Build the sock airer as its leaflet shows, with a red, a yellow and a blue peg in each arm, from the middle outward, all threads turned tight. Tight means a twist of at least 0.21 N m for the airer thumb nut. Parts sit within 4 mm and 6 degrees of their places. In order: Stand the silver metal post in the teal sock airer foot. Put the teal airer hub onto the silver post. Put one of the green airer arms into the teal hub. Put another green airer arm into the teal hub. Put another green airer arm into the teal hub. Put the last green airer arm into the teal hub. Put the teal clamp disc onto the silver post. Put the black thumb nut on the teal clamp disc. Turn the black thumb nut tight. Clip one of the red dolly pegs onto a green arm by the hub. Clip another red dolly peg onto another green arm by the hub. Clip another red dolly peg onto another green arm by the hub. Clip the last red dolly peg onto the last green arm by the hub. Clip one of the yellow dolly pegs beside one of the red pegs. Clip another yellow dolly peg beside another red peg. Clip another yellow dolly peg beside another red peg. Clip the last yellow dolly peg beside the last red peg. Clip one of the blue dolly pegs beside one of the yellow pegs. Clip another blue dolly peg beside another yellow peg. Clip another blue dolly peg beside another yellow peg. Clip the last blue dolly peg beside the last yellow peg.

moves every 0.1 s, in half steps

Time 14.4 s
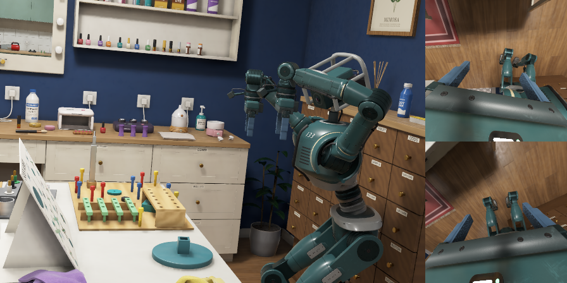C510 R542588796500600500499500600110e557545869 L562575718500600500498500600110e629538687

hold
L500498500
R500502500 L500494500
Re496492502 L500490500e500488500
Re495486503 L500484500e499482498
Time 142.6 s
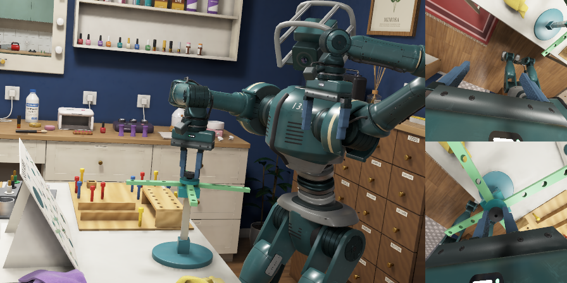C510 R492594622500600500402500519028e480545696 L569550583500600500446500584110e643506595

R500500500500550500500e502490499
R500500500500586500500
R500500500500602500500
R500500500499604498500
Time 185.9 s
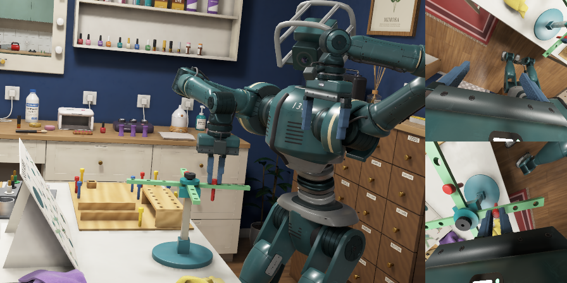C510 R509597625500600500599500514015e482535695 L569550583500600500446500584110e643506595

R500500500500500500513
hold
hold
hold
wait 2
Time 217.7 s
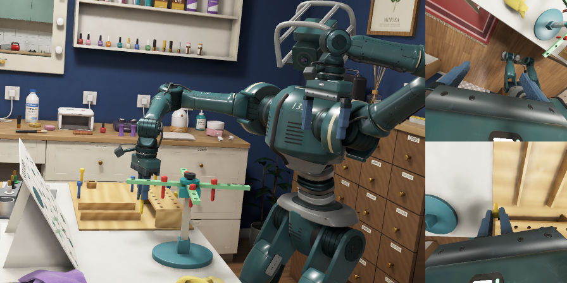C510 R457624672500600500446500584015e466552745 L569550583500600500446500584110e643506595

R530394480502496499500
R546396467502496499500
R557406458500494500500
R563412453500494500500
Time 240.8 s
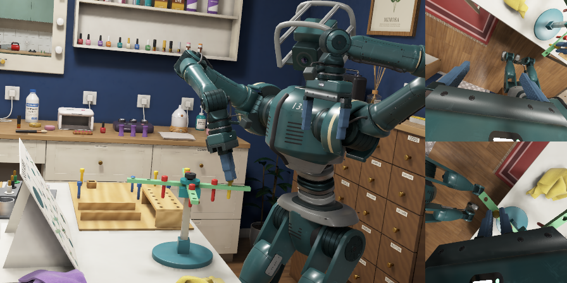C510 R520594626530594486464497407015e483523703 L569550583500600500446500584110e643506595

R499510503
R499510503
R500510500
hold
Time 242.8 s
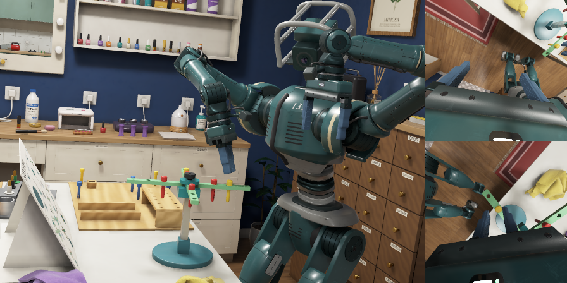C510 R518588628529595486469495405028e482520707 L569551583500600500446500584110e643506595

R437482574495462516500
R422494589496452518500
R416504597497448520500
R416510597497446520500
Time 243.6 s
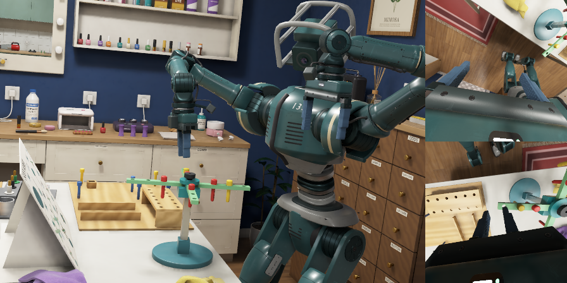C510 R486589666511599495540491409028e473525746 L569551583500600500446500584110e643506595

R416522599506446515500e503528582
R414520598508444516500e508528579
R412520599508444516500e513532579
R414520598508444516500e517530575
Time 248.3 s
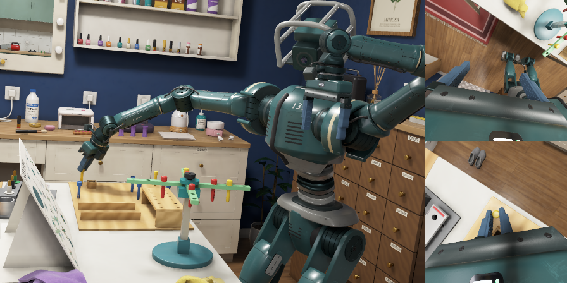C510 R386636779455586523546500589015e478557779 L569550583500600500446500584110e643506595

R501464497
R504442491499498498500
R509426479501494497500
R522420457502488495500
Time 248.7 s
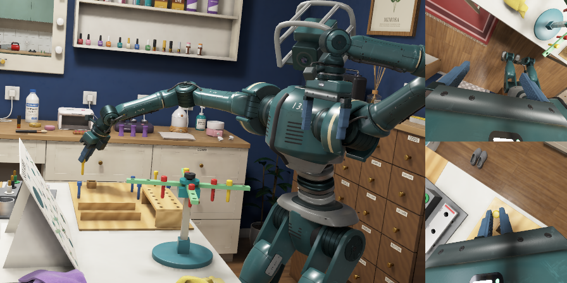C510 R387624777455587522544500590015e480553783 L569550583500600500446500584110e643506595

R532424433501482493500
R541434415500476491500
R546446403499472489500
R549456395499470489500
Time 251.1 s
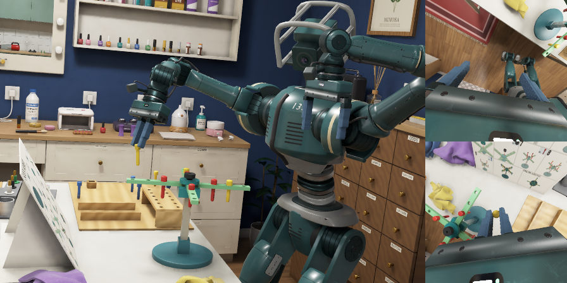C510 R454580638478590463417503556015e470530734 L569550583500600500446500584110e643506595

R548486402493472508500
R539496420493476508500
R529504439494482506500
R517510464496490502500
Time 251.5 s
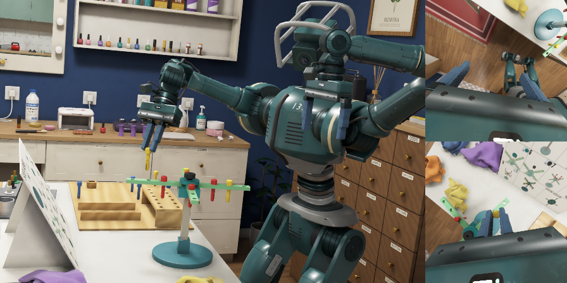C510 R463579620481587455408500540015e472531720 L569550583500600500446500584110e643506595

R507514483498496501500
R502512495
hold
hold
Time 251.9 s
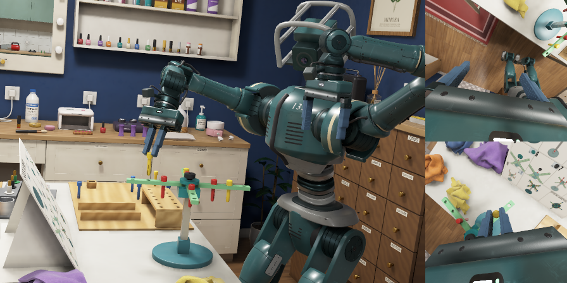C510 R464581618481587454408500538015e472532718 L569550583500600500446500584110e643506595

R500500500
hold
R500504500
R501508502e501496502
R501510502
R500510500
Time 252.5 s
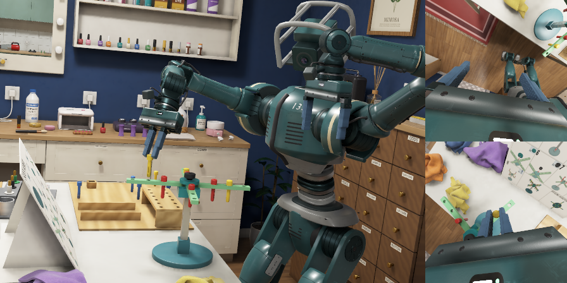C510 R464582618481587454408500538015e472532718 L569551583500600500446500584110e643506595

R498512501
R500512500
R500510500
R500510500
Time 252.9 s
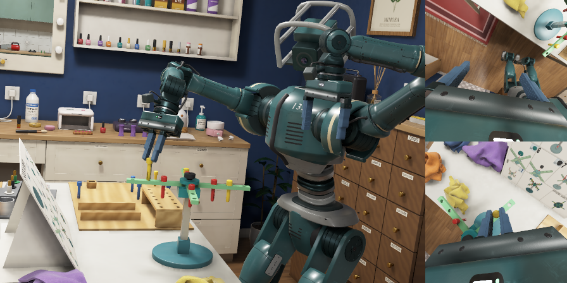C510 R464585618481587454408500538015e472533718 L569550583500600500446500584110e643506595

R500510500
R500510500
R500510500
R500510500
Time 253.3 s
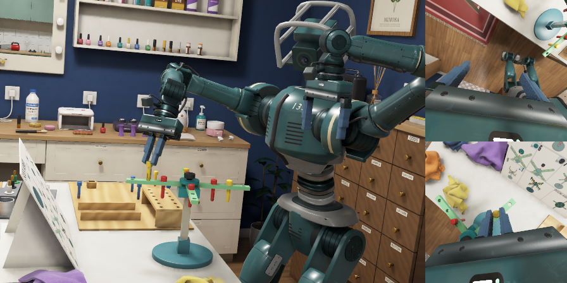C510 R464587618481587454408500538015e472534718 L569550583500600500446500584110e643506595

R500510500
R500512500
R500512500
R500510500
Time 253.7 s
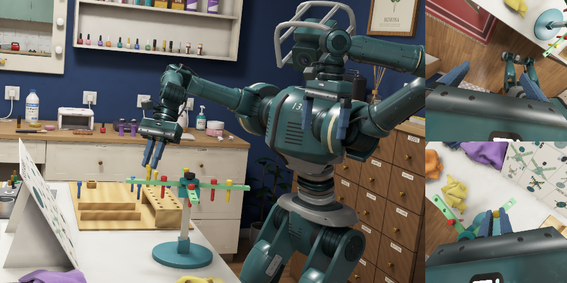C510 R464589618481587454408500538015e472535718 L569550583500600500446500584110e643506595

R500510500
R499512498
R499510498
R500510500
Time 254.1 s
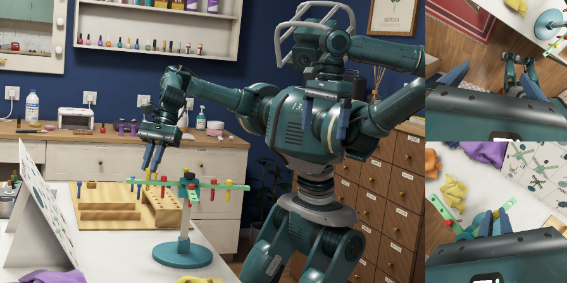C510 R464592618481587454408500538015e471536718 L569550583500600500446500584110e643506595

R500510500
R500512500
R500512500
R501510497
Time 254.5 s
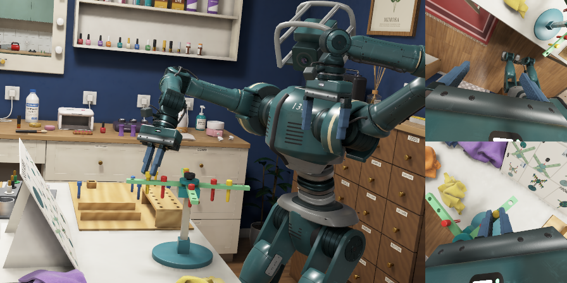C510 R464594618481587454408500538015e471537718 L569550583500600500446500584110e643506595

R501510497
R500510500
hold
hold
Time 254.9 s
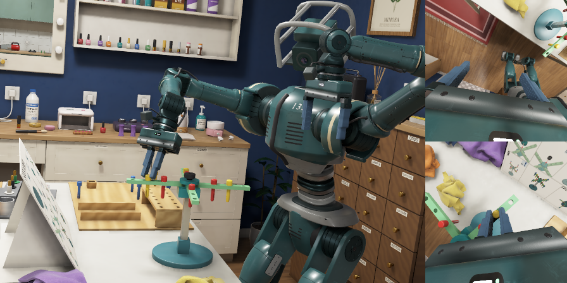C510 R464596618481587454408500538015e471538718 L569550583500600500446500584110e643506595

hold
R499500498500500500513
hold
R500500500
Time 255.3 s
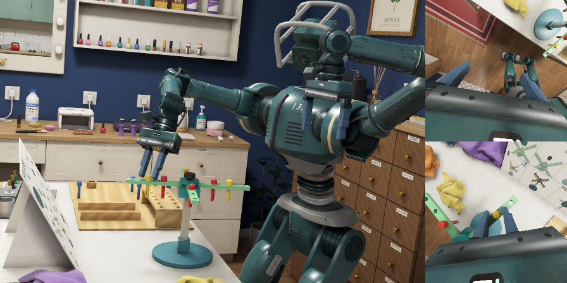C510 R464596617481587454408500538028e471538717 L569550583500600500446500584110e643506595

hold
hold
hold
R500484500
R501470502500500500503
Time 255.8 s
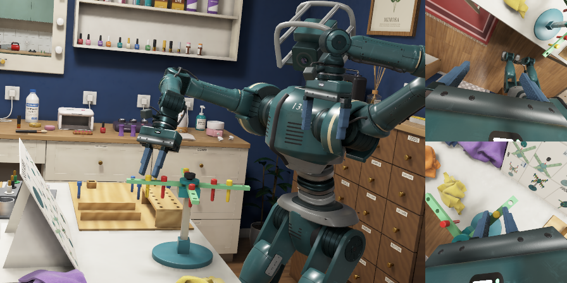C510 R464594617481587454408500538029e471538718 L569551583500600500446500584110e643506595

R499466512500506496500
R501472527500514491500
R500480555501528481500
R497490581502542470500
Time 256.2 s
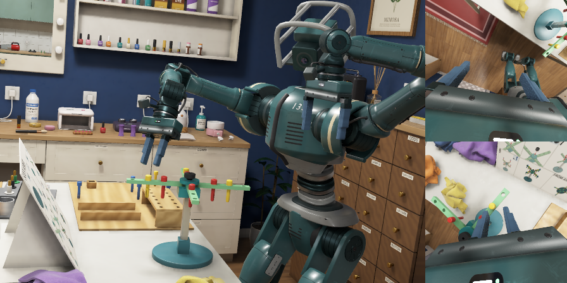C510 R464588626484589457416510553031e471535723 L569551583500600500446500584110e643506595

R494498600502552465500e491490582
R495506611505558463500e496492586
R497514615507562462500e498502587
R497518615507564462500e502508589
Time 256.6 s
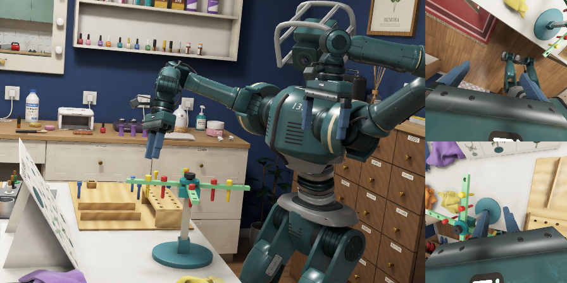C510 R463590651491594466452526584031e469534742 L569550583500600500446500584110e643506595

R496518616511564465500e507508587
R496520616512562467500e514510586
R497522617513564468500
R497520617515566469500
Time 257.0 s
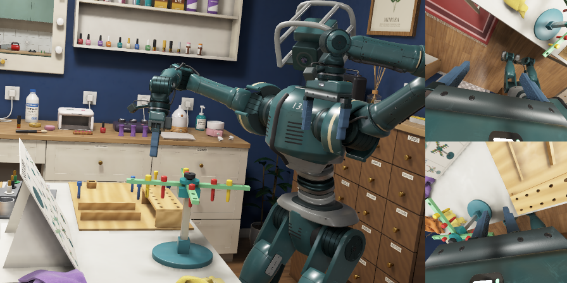C510 R462594676500597476504524597031e472536761 L569551583500600500446500584110e643506595

R496520616516568471500
R496520616518566475500
R496520616519566476500
R496520616520566478500
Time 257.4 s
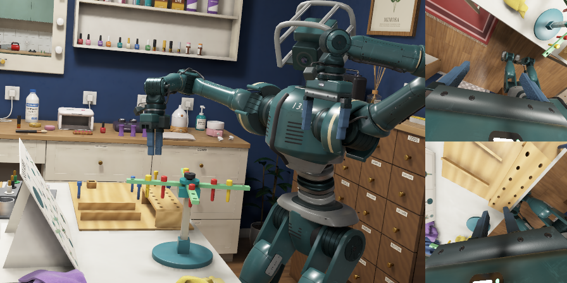C510 R461597698508599485549509587031e478541778 L569550583500600500446500584110e643506595

R496520616523566479500e539518561
R497520615524566481500
R496518616527568483500
R494518616528566485500
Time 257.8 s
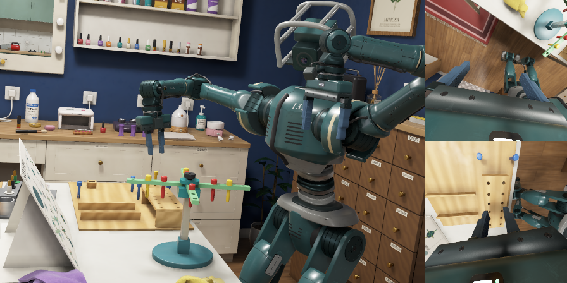C510 R460602727519598497588485546031e487547791 L569550583500600500446500584110e643506595

R495520618529566487500
R497520617530566489500
R496518616532566492500
R494518616535566493500
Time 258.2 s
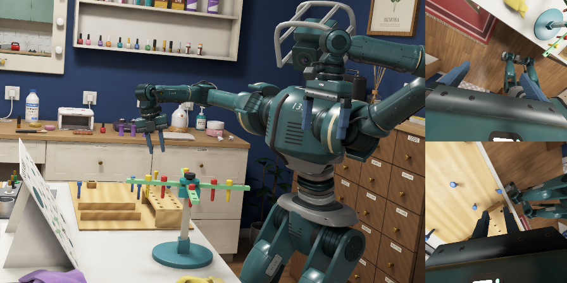C510 R459605752527596508596473493031e496554800 L569550583500600500446500584110e643506595

R494520616536564495500
R496522616537562496500
R495526618538562498500
R496532616538562500500
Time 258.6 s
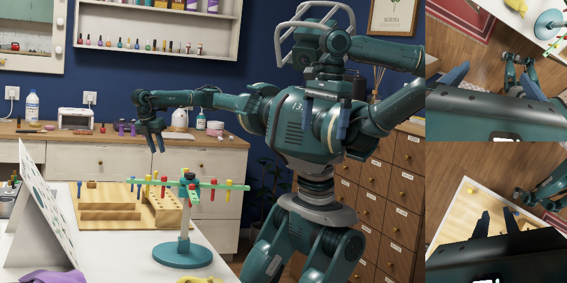C510 R458611777536592518580480443031e503558805 L569550583500600500446500584110e643506595

R495542609539558502500
R495550598536550504500
R495556573527536504500
R497556545517522502500
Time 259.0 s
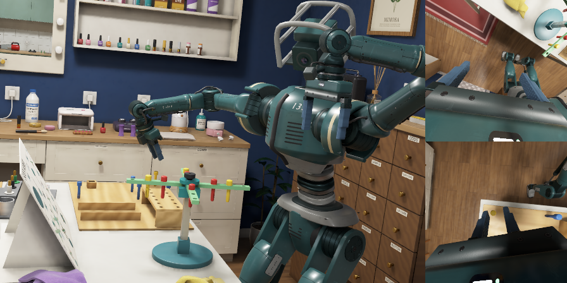C510 R457622796542587525556497417031e504558806 L569550583500600500446500584110e643506595

R498544522510510502500
R498530508
R499516503
R500506500500500500500
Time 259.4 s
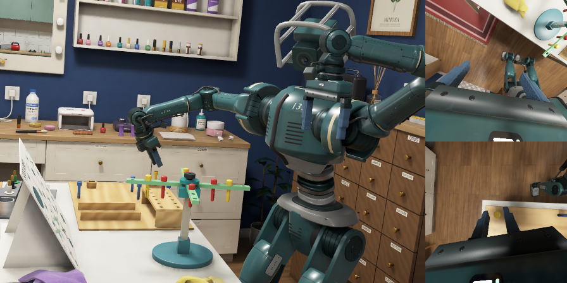C510 R457628798542587527554500416031e503558805 L569550583500600500446500584110e643506595

hold
hold
R496508500
R493520499
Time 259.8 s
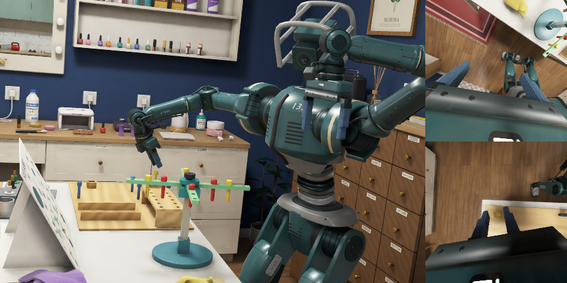C510 R456629797542587527554500416031e502557804 L569550583500600500446500584110e643506595

R495526498
R497528499
R498524501
R498518501
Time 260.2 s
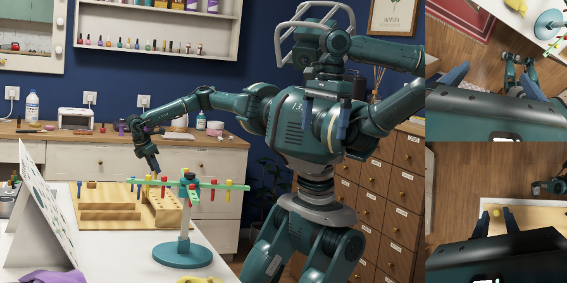C510 R456635797542587527554500416031e499557802 L569550583500600500446500584110e643506595

R500510500
hold
hold
R500498500500500500469
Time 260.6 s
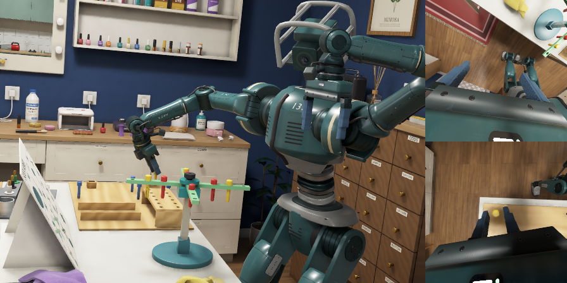C510 R456635797542587527554500416030e499557802 L569550583500600500446500584110e643506595

hold
R500500500
hold
hold
hold
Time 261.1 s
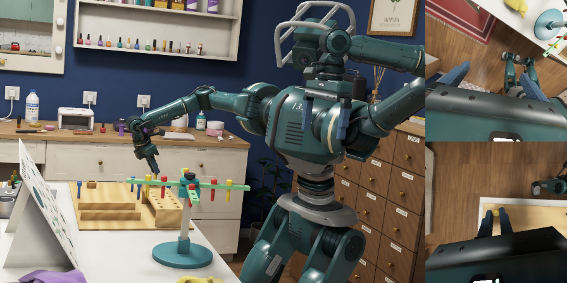C510 R456635797542587527554500416015e499557802 L569550583500600500446500584110e643506595

R500484500
R499462498
R501440488496494500500
R503424471491488500500
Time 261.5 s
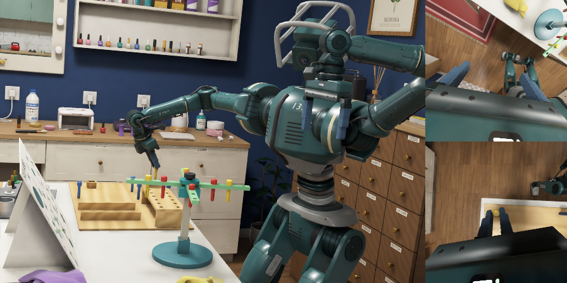C510 R456628796541587526555499417015e501557804 L569550583500600500446500584110e643506595

R506418443484476499500
R507422415477464499500
R508432396472456499500
R508444387470452498500
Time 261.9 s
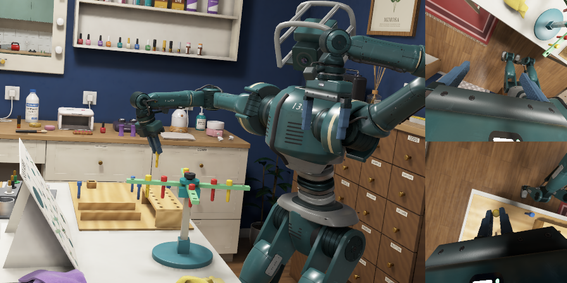C510 R457611779535591521574487434015e503557805 L569550583500600500446500584110e643506595

R507454381470448500500
R507460376470444503500
R509464375470444503500
R510468373471444504500
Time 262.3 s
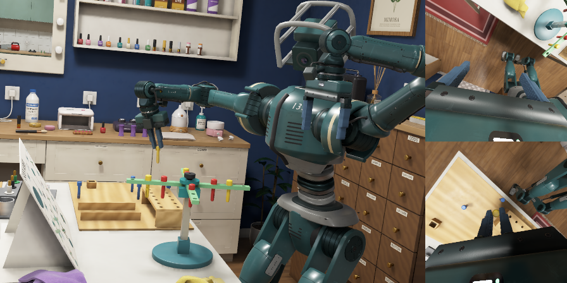C510 R459601753527595513594477473015e496554800 L569550583500600500446500584110e643506595

R510470370472442506500e455470458
R511472372474442507500e452466453
R511472372476440510500e452466448
R514472373476440510500e455468445
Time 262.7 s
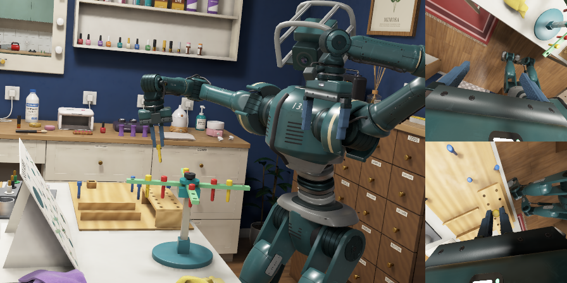C510 R461595725517598505596482521015e486547790 L569550583500600500446500584110e643506595

R517472373477440512500e456462435
R519472374480440513500
R521470373481440515500
R522472375482440517500
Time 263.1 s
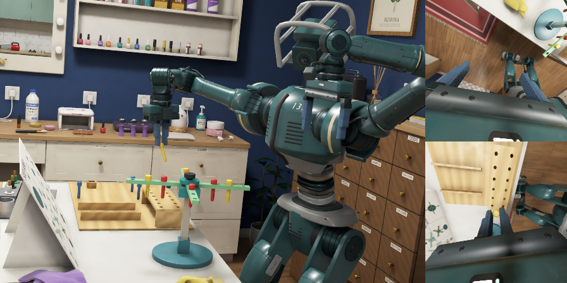C510 R466588698507600495577498563015e476539774 L569550583500600500446500584110e643506595

R525472376484440517500
R527470375485440519500e475468407
R528470374486440521500
R530470378489442522500
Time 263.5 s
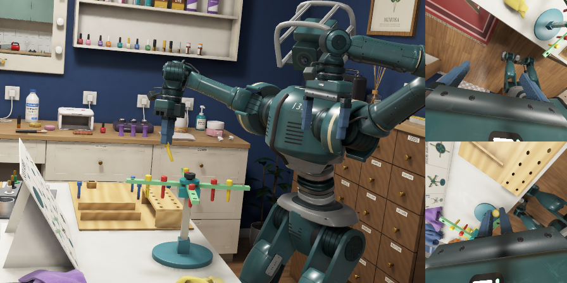C510 R472582671497599486540514590015e471533754 L569550583500600500446500584110e643506595

R533472378490442524500
R535470378491440525500
R536470379494442528500e514472398
R537470378495444530500e523472395
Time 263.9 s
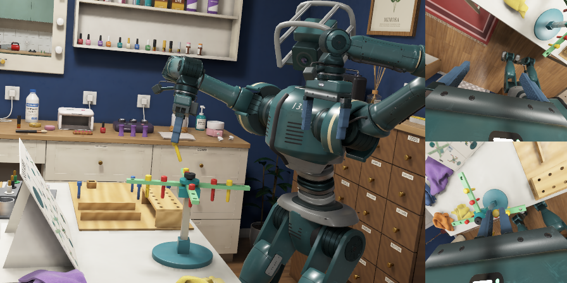C510 R478576647489597478499523597015e472528730 L569550583500600500446500584110e643506595

R538472380495444530500e530478398
R537476378498442530500
R536482379499444532500
R537490378500444534500
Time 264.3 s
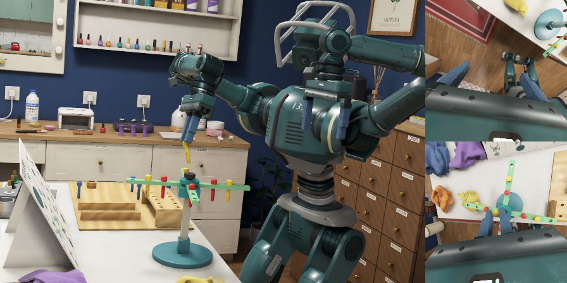C510 R488570617478592468448517584015e480524707 L569550583500600500446500584110e643506595

R535506391501450531500
R529522405502458529500
R517536434502472521500
R510548459500482513500
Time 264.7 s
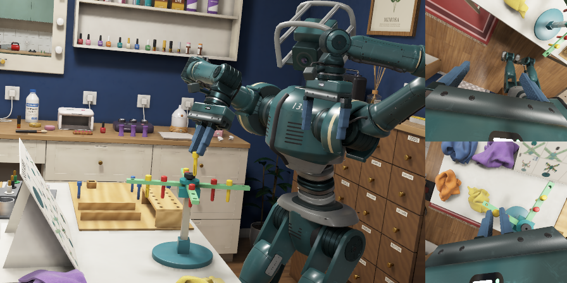C510 R495574597471588462423502563015e490527690 L569551583500600500446500584110e643506595

R504544482
R500532496
R498516501500500500500
hold
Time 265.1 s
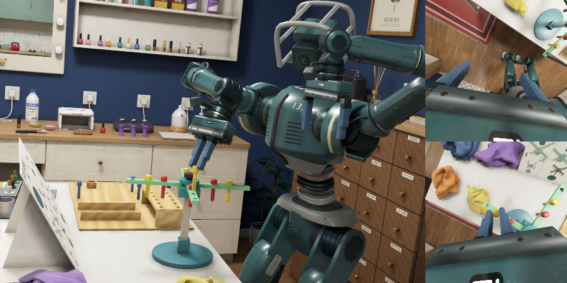C510 R495581595470587460420500560015e490530689 L569550583500600500446500584110e643506595

hold
R500500500
hold
R499504498
R496508497
R496512497
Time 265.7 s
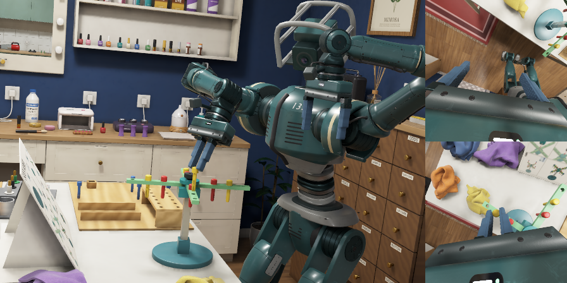C510 R495582594470587460420500560015e490531688 L569550583500600500446500584110e643506595

R499512498
R500510500
R500510500
R500512500
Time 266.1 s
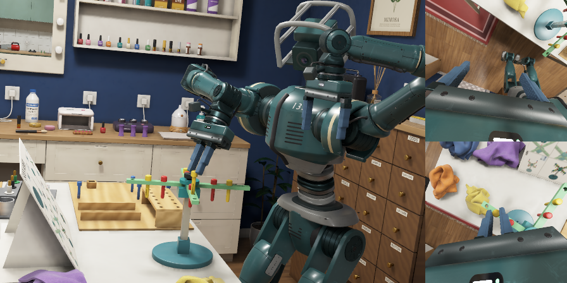C510 R495584594470587460420500560015e490532688 L569550583500600500446500584110e643506595

R500512500
R500510500
R500510500
R500510500
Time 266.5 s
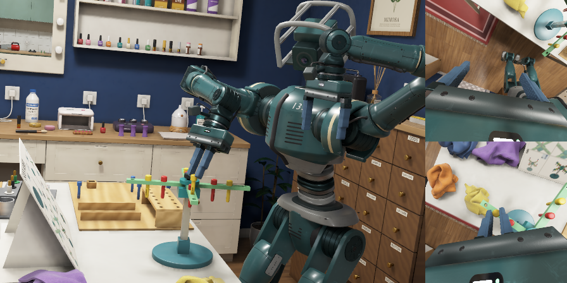C510 R495587594470587460420500560015e489533688 L569550583500600500446500584110e643506595

R500512500
R500512500
R500510500
R500510500
